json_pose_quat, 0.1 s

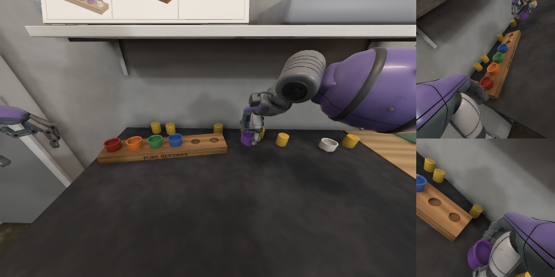R 595 -133 84, -1 -1 -100, 98 20 -1, 43, tips 15 16 124, 24 74 126, 6 73 125, -10 42 56. L 477 424 122, -1 0 -100, -81 58 1, 67, tips 15 -6 125, 24 -87 125, 6 -88 125, -10 -40 66. Base. Head 0 35. Camera 223 0 335, 82 0 -57, 0 -100 0
{"right": {"position": [0.595, -0.133, 0.084], "rotation": [0.001, -0.632, -0.775, 0.004], "gripper": 0.043, "thumb": [0.015, 0.016, 0.124], "index": [0.024, 0.074, 0.126], "middle": [0.006, 0.073, 0.125], "ring": [-0.010, 0.042, 0.056]}, "left": {"position": [0.477, 0.424, 0.122], "rotation": [0.003, 0.458, -0.889, -0.002], "gripper": 0.067, "thumb": [0.015, -0.006, 0.125], "index": [0.024, -0.087, 0.125], "middle": [0.006, -0.088, 0.125], "ring": [-0.010, -0.040, 0.066]}, "base": [0.000, 0.000, 0.000], "head": [0.001, 0.612]}

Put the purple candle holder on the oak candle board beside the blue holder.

{"right": {"position": [0.609, -0.090, 0.082], "rotation": [0.001, -0.612, -0.790, 0.004], "gripper": 0.028, "thumb": [0.017, 0.038, 0.120], "index": [0.023, 0.061, 0.123], "middle": [0.006, 0.062, 0.122]}, "left": {"position": [0.477, 0.425, 0.121], "rotation": [0.003, 0.458, -0.889, -0.001], "index": [0.024, -0.088, 0.125], "middle": [0.006, -0.087, 0.125]}}
